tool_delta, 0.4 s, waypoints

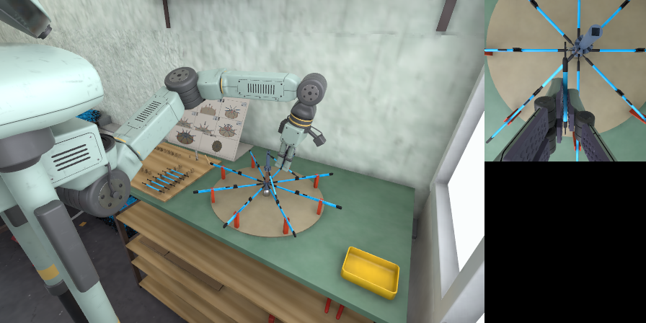R 127 391 670, -20 97 14, 54 -1 84, 3. Base. Camera 562, 0 50 87, 100 1 0

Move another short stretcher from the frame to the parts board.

R598457534501487500497 B500500500
